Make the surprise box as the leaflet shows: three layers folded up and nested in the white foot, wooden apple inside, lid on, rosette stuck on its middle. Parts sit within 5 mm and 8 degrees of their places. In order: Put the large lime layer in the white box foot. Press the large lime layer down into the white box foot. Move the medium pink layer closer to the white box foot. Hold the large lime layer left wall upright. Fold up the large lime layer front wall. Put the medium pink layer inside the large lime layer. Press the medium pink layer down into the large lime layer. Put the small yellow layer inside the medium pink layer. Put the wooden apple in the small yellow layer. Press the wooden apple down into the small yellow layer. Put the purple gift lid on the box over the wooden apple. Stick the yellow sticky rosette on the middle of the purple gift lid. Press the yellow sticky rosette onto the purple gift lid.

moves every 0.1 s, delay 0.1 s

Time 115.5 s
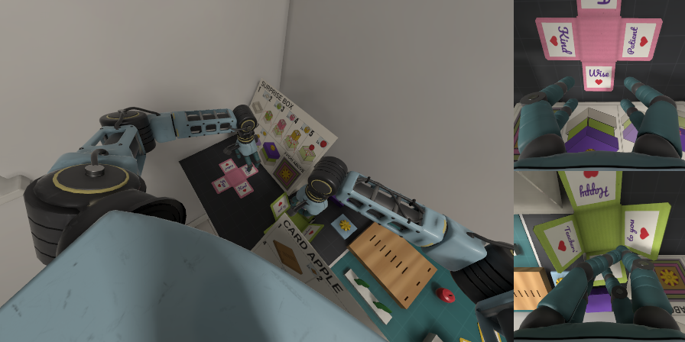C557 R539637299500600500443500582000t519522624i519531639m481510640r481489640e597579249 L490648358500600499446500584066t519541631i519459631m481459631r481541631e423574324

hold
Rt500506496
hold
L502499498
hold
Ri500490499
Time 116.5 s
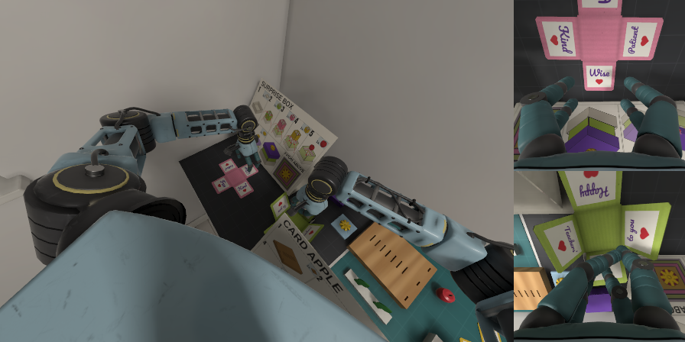C557 R539637299500600500442500582000t519522624i519532639m481510640r481489640e597579249 L490648358500600500445500584066t519541631i519459631m481459631r481541631e423574324

R491509500500465500500t500505496
R491509500500461500500
R492508500500459500500
R493507500501459500500
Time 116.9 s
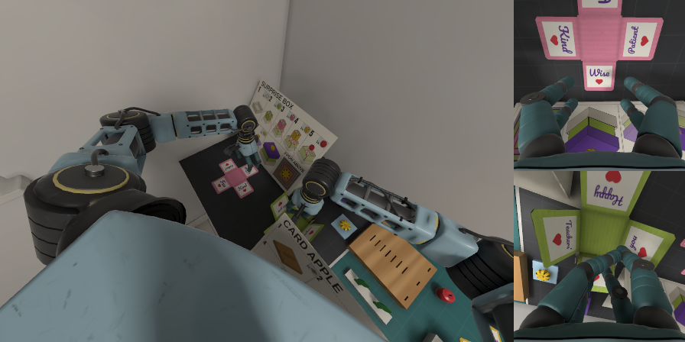C557 R536640299500600500416500555000t519522624i519532639m481510640r481489640e595579251 L490648358500600500445500584066t519541631i519459631m481459631r481541631e423574324

R493507500501459500500
R493507500500460500500t500505495i500490500e496492508
R494507499500460500500
R495507499500460500500i500490500
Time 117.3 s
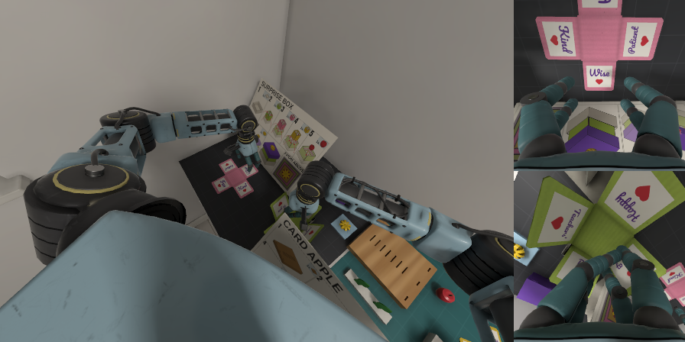C557 R534642300500600500401500512000t519522623i519532639m481510640r481489640e594578253 L490648358500600500445500584066t519541631i519459631m481459631r481541631e423575324

R495508498500460500500
R496509497500460500500
R497510497500460500500
R497512496500461500500t500506496
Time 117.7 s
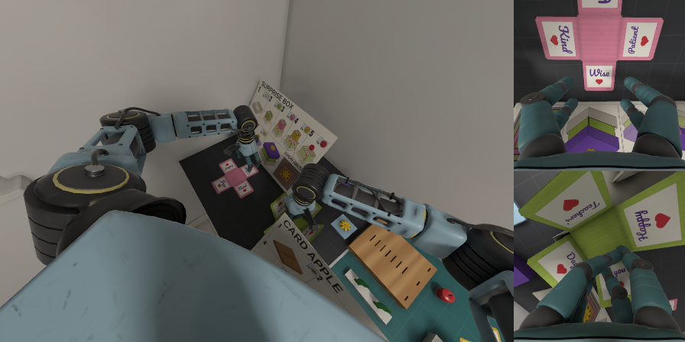C557 R532645300500600500405500467000t519522623i519532639m481510640r481489640e593576255 L490648358500600500445500584066t519541631i519459631m481459631r481541631e424575324

R497513496500467500500
R497515495500475500500i500491499
R497514496501485500500
R499513497i500490499
